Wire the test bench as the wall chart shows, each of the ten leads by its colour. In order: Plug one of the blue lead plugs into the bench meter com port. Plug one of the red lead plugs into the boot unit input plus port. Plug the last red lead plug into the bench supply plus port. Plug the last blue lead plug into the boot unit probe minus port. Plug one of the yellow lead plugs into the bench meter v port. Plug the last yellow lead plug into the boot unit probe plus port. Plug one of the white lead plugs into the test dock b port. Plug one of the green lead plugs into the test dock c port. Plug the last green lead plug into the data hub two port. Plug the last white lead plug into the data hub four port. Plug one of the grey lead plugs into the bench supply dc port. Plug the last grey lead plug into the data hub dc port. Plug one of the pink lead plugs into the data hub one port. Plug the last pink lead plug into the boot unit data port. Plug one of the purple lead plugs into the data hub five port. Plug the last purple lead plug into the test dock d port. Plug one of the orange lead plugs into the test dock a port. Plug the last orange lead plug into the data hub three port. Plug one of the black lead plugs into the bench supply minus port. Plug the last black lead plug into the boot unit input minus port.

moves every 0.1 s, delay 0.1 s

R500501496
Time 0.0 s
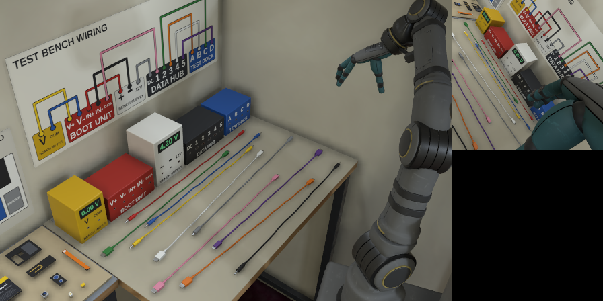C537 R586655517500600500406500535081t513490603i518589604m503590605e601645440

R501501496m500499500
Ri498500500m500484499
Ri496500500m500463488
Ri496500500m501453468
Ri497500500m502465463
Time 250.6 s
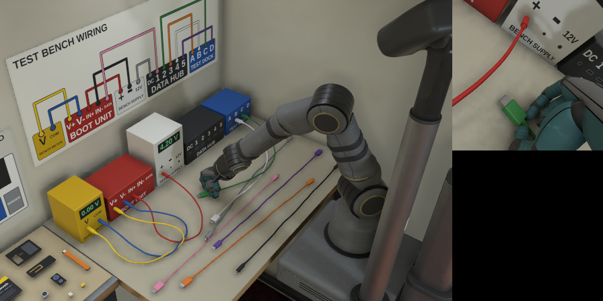C537 R496752526499600493443505582001t515530591i515550591m506537562e562649482

Rt500503499i501495500
Ri501495500
Rt500503500i501495500
Rt500504498i500496498
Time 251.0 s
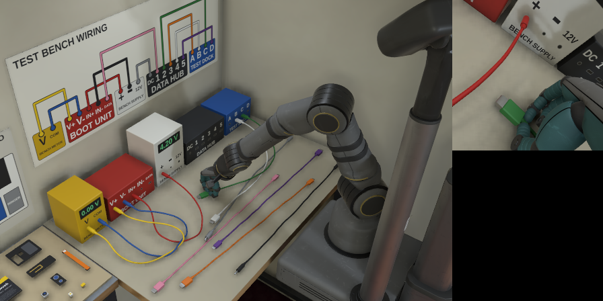C537 R496752526499600493443505582000t515531591i516546591m506537562e562649482

Rt502514492i503488492m500500498
Rt503521484i504481484m500500497
Rt504522483i505480484
Rm500500497
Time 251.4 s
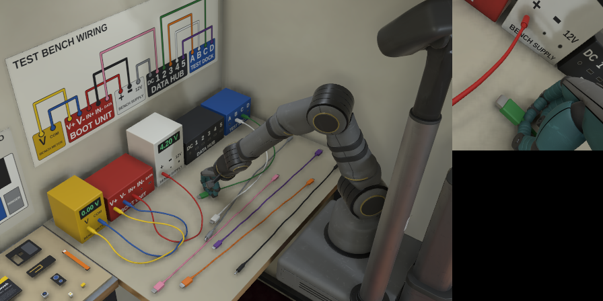C537 R496752526499600493443505582000t515534589i516545590m506537560e562649482

hold
Rm500500497
hold
R500497501m500500497
R500490501
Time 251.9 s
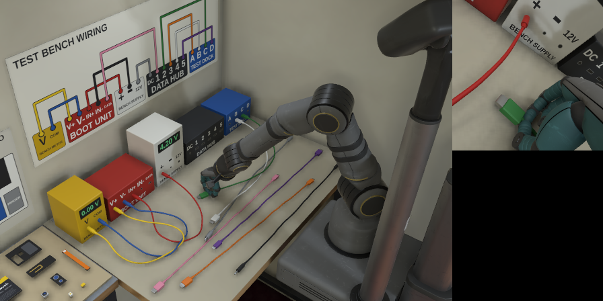C537 R496752526499600493443505582000t515534589i516545590m506537556e562649482

R502481503500504500500
R507472508500511500500i505480484m500500498
R513468516500522501500
R519467524500532501500
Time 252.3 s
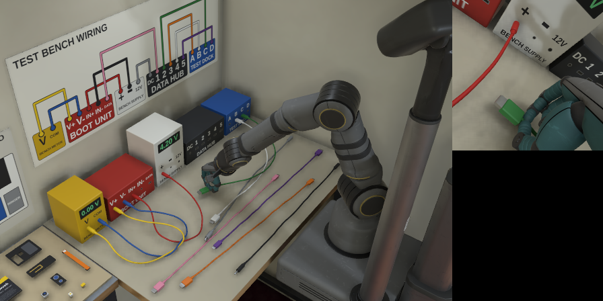C537 R497747527498600493448505585000t515534590i516545591m506537554e565647483

R522470531500540501500
R523475535500545500500
R521481538501547500500
R519487540501547500500
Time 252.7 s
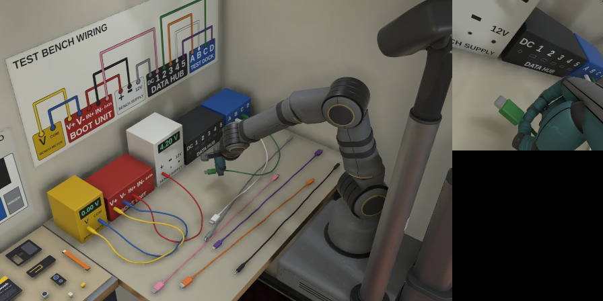C537 R504737538494600494492505600000t515534590i516545591m506537553e569646483

R516493542501547500500
R514498544501547500500
R511503542501544500500
R509506538501539500500
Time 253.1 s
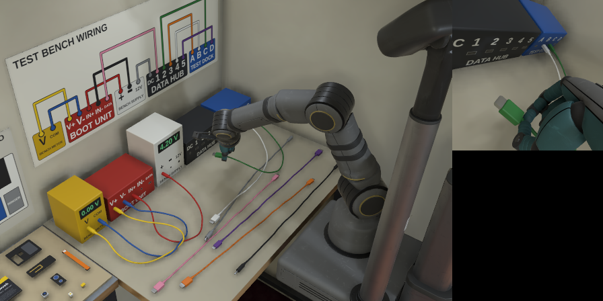C537 R508736549492600498535504594000t515534590i516545591m506537553e562649483

R506507529501529500500
R503505518501518500500
R502502509
hold
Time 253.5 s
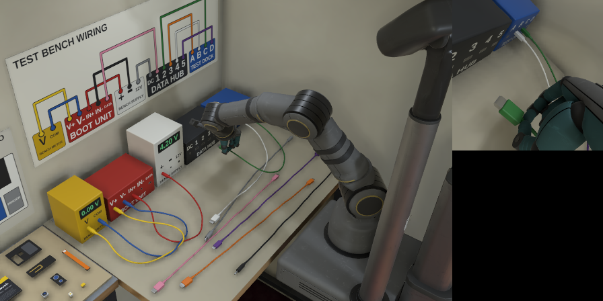C537 R510737558492600501562504579000t515534590i516545591m506537553e551656486

hold
R500500501
hold
R496503503501500502500
R490508508502500506500
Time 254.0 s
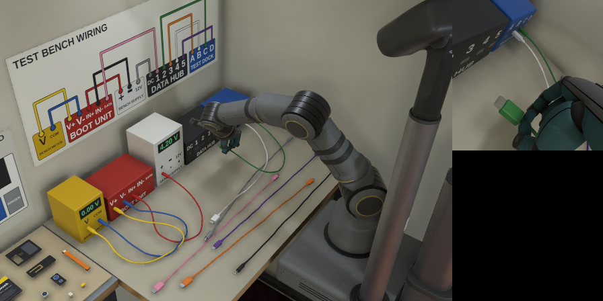C537 R510738558492600502563503578000t515534590i516545591m506537553e550656487

R483515513503501510500
R475520519504501513500
R474520520504501512500
R477515518503501509500
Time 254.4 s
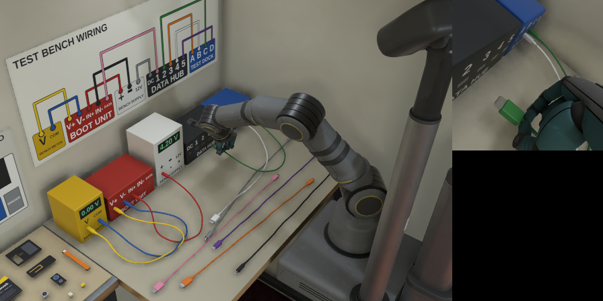C537 R503743563482598505563508577000t515534590i516545591m506537553e546660489

R482508514
R488503510
R491501507
R494500505
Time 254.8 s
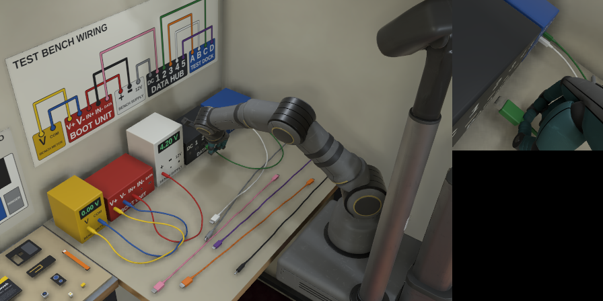C537 R498745566478597507563509577000t515534590i516545591m506537553e543663491

R495499505
R496499504
R496497504
R496496504
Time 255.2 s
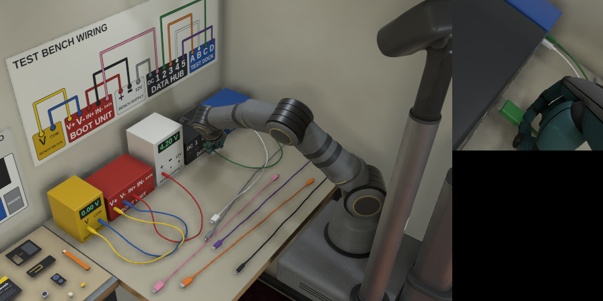C537 R497745567477597507563509577000t514534590i516545591m506537553e543664491

R496496504
hold
hold
hold
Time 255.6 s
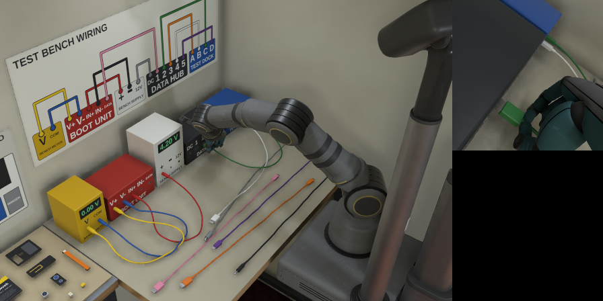C537 R497744568478597507563509577000t514534590i516545591m506537553e542664492

R496498504
R495497504
hold
R495498504
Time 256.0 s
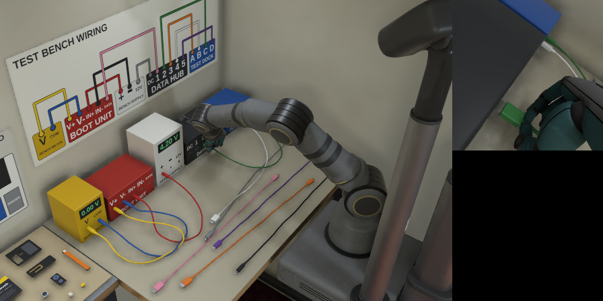C537 R496743568478597507564509577000t513534590i516545591m506537553e542664492

hold
hold
hold
R494499502500503501500
R492499501500507501500
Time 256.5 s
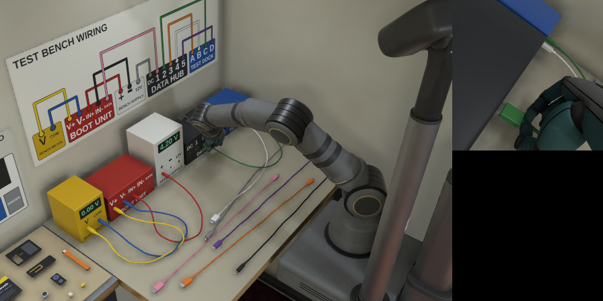C537 R496743568478597507564509577000t513534590i516545591m506537553e542665492

R490499502
R490499503
R490499504
R492500503
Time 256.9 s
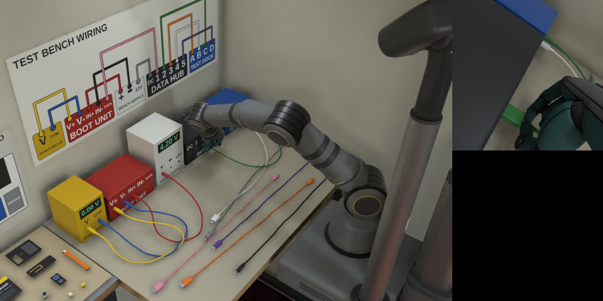C537 R495743569478597508568510573000t513534590i516545591m506537553e541666493

R492499503
hold
R495499502500498500500
R499499500500496500500
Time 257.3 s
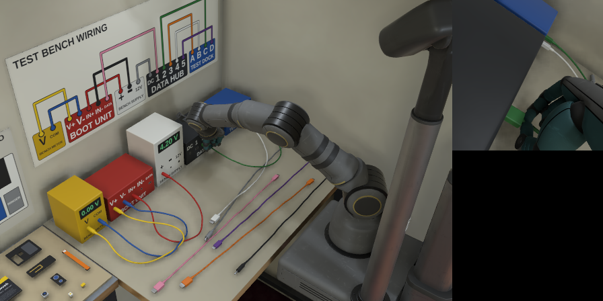C537 R495744569478597508569510572000t512535590i516545591m506537553e540667493

R501500500500494500500
R503500499500493501500
hold
R502500499
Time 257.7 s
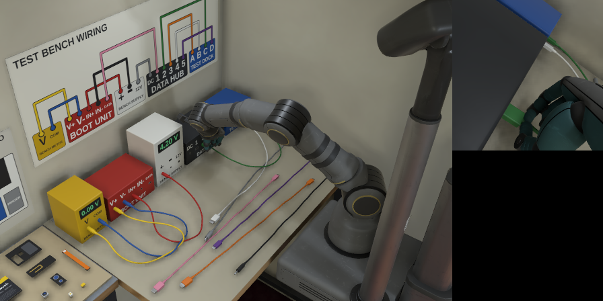C537 R495744569477597507564510576000t514534590i516545591m506537553e542665493

hold
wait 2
Rt505521484i505479484m500501500
Rt503516489i503485489m500500502
Rt501504497i501496497m499500505
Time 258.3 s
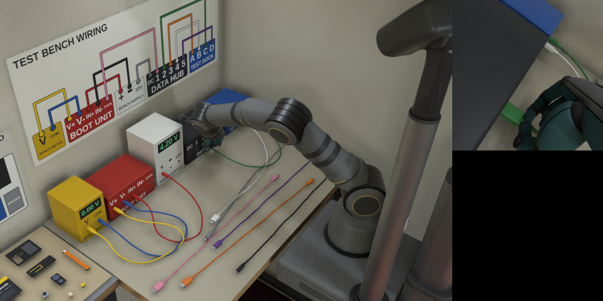C537 R495744569477597506563510577000t514534590i516545591m506537553e542665493

Rt500495500i499505500m499499507
Rt501493500i499507500m500499506
Ri499506501
Rt500496501m500500502
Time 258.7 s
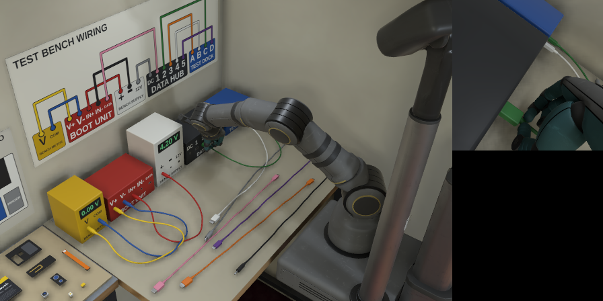C537 R495744568477597506563510577001t515529590i515550591m505536560e542664492

Rt500499500i500501500
Ri500499500m500501501
R501498500t500501500i500499500
R502494499
R505485497501499500500
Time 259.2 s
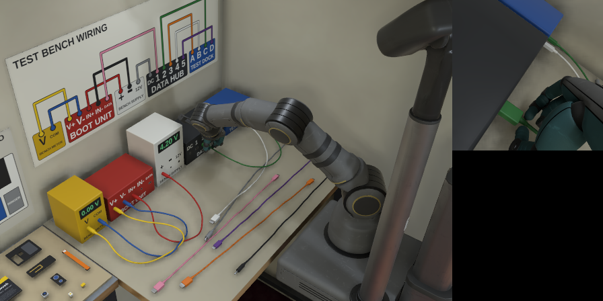C537 R496743568477597507563510577004t515528590i515551592m505537562e543664492

R508475493502497501500
R511468483506491507500
R513466472510483513500
R515468462513475519500
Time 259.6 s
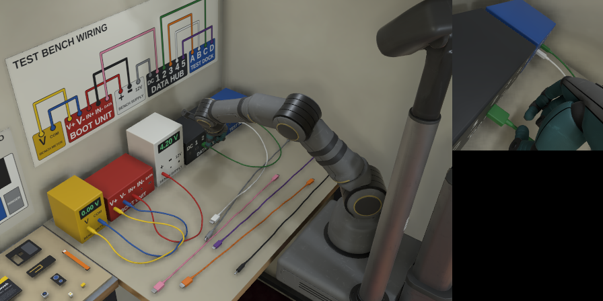C537 R498736566473596509559509580003t515528590i515551592m506537562e546660490

R516472456513469522500
R514480455509467521500
R513489456504468517500
R510496457501468513500
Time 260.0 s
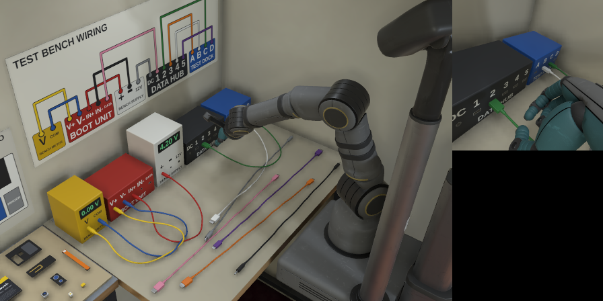C537 R502726554450586510531507595003t515528590i515551592m506537562e569646482

R509497455500464510500
R507497452500460507500
R505497451501456502500
R504501451503455496500
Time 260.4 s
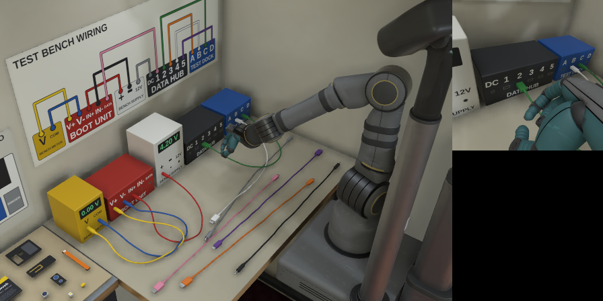C537 R505725537442580486487508599003t515528590i515551592m506537562e601645499

R502506454506456490500e533519534
R500511457508457485500e518519536
R498516459512459482500e502516535
R497520460515461480500e488510528
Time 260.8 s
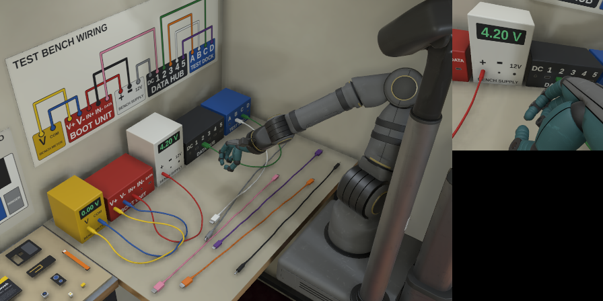C537 R506728522463588470446506584003t515528590i515551592m506537562e608650509

R496523462519464479500e474501516
R495524465521466479500
R496523469521471481500
R496519475519476485500
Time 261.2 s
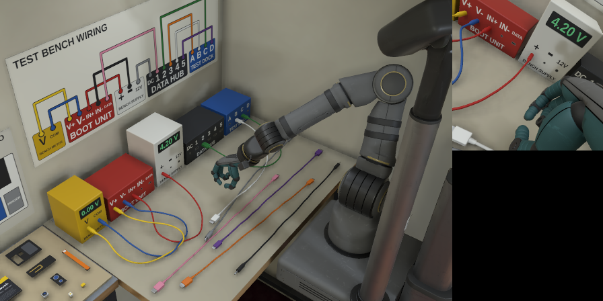C537 R506735513489597479423505563003t515528590i515551592m506537562e603651513

R498512484513485491500
hold
hold
hold
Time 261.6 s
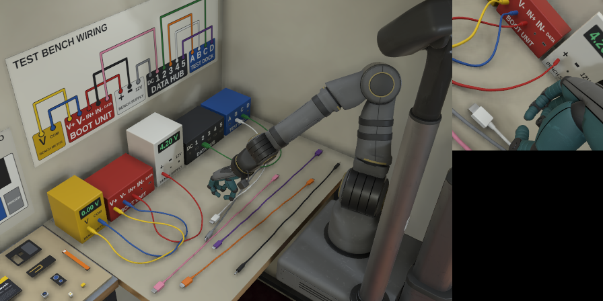C537 R505739508502600493413505550003t515528590i515551592m506537562e594648509

hold
R497509496500501500500t500497500i500502500
R494518491500502500500e473491473
R491525486500503500500e462489462
R489526486500504500500e462494472
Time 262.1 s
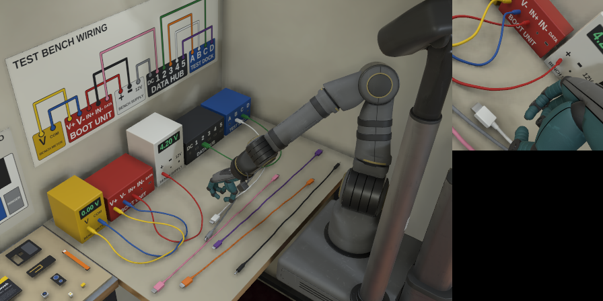C537 R505741507502600493414505550006t515526590i515553592m506537562e591646506

R491523490e470501492
R494521495e478506510
R498516498
R499510500
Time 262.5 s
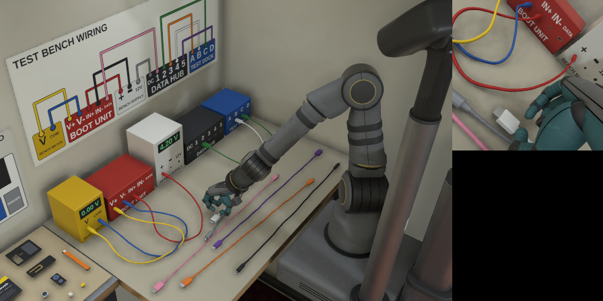C537 R502749503502600493416506553007t515525590i515553592m506537562e579646502

R497504502
R494501505
R496501508
R500502509
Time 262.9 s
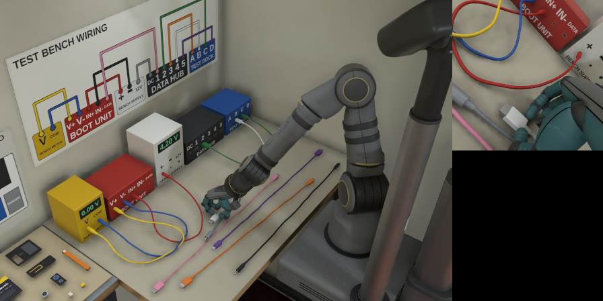C537 R501751503502600493416506553007t515525590i515553592m506537562e578647505

R503504508
R503504505
R502504502
hold
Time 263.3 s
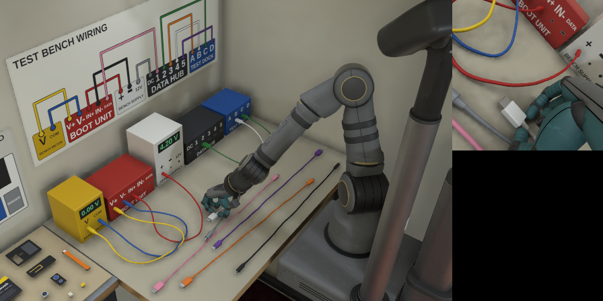C537 R501752505502600493416505553007t515525590i515553592m506537562e578648506

hold
Ri499501501
hold
hold
Rt500505500i500496501
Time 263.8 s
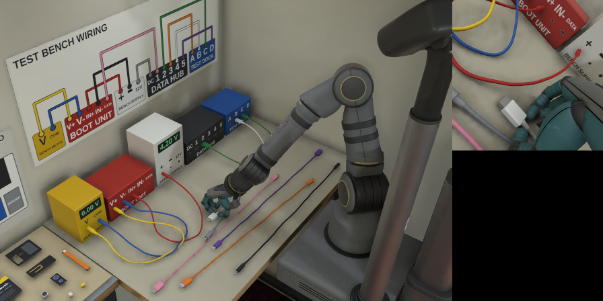C537 R501752505502600493415505553007t515525590i515553591m506537562e578648506

hold
hold
Rt500503500i501496500
Ri501496500
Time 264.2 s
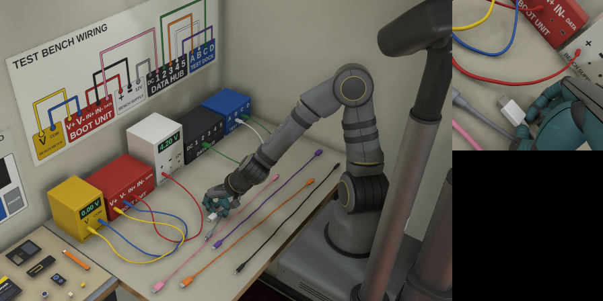C537 R502752506502600493416505553001t515529590i515549591m506537562e578648506

Rt500502500i501496501
Rt500503500i500496501
Rt500499500i500500501
Rt501509495i501492495m500500499
Rt502518489i503485489m500500497
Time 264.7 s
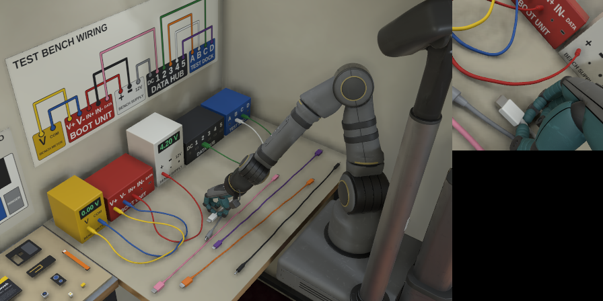C537 R502752505502600493416505553000t515530591i516546591m506537562e578648506

Rt504523483i505480484
Rt503522484m500500497
Rt503521485m500500497
R500502500
